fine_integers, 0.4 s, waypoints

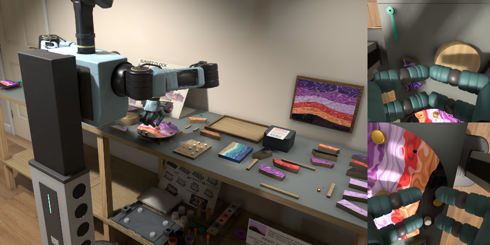R 353 -48 73, -10 -3 -99, -99 -13 11, 13, tips 19 -15 109, 19 15 109, -19 15 109, -19 -15 109. L 395 235 127, 0 0 -100, 100 0 0, 0, tips 19 7 108, 19 -6 108, -19 -6 108, -19 7 108. Base. Camera -676 -919 649, 77 52 -38, 57 -82 4
35348,-4761,7278,22934,-20033,-860,1328,1857,-1470,10891,1857,1477,10932,-1857,1459,10886,-1857,-1494,10900,39490,23493,12690,-22194,-22221,14,0,1855,721,10813,1857,-592,10814,-1857,-640,10812,-1857,673,10816,0,0,0

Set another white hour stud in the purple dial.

37819,-21239,4748,22365,-21961,-43,1326,1857,-1435,10883,1857,1501,10929,-1857,1471,10857,-1857,-1458,10934,39482,23476,12703,-22190,-22218,-10,0,1855,667,10760,1857,-458,10675,-1857,-469,10776,-1857,510,10705,1,-4,1
